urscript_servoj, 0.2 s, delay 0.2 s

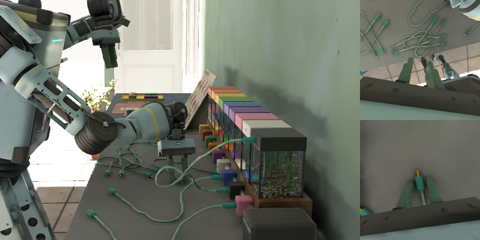R joints 57 5 -53 72 19 -109 120, 506 -115 835, 8 -34 -94, -97 -23 0, 30. L joints 126 46 -81 141 109 -89 70, 278 144 1173, 19 -9 -98, -45 -89 0, 30. Torso joints 497. Base. Camera 420 -1527 1294, 6 98 -19, 100 -6 1
servoj([0.9890, 0.0909, -0.9193, 1.2589, 0.3380, -1.8940, 2.0877]) # right
rq_move(185) # right
servoj([2.1939, 0.8002, -1.4052, 2.4617, 1.8995, -1.5590, 1.2298]) # left
rq_move(185) # left
set_torso([0.497])
set_base([0.000, 0.000, 0.0000])

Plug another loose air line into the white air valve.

servoj([0.9891, 0.0886, -0.9166, 1.2552, 0.3367, -1.8956, 2.0936]) # right
rq_move(254) # right
set_base([0.000, 0.000, 0.0002])
